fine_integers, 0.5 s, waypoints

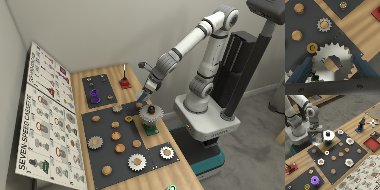R 451 27 135, 37 -26 -89, -58 -81 0, 86. Camera 721 701 762, -28 -70 -66, -94 35 3
45110,2682,13514,27831,-8950,6761,8566

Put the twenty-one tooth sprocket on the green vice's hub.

44961,12069,18045,24687,-14221,5869,7620
